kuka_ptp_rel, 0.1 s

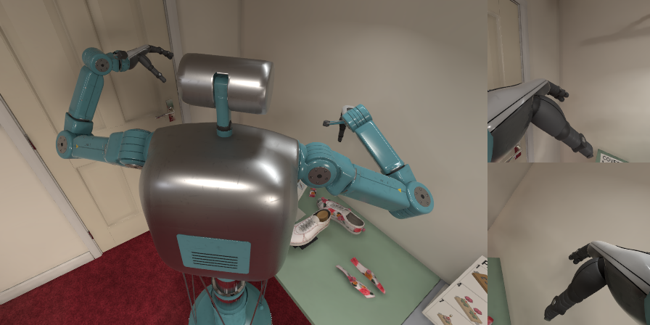R joints -6 66 29 141 43 -80 46, 406 -400 491, 39 -9 -92, 90 -19 40, 96, tips 15 -12 123, 21 106 124, 4 106 125. L joints 37 65 16 123 95 -69 50, 396 275 690, 29 -76 -59, -91 -2 -41, 96, tips 15 12 123, 21 -106 124, 4 -106 125. Torso joints 479. Base. Camera -493 -98 1038, 75 7 -65, 11 -99 2

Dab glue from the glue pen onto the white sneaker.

R: PTP_REL {A1 0.00, A2 0.00, A3 0.07, A4 0.19, A5 0.01, A6 -0.15, A7 0.08}
L: PTP_REL {A1 -0.25, A2 -0.07, A3 0.40, A4 0.03, A5 0.09, A6 -0.14, A7 -0.07}
SET_base({forward 11.9, left 10.2, turn_left 3.05})
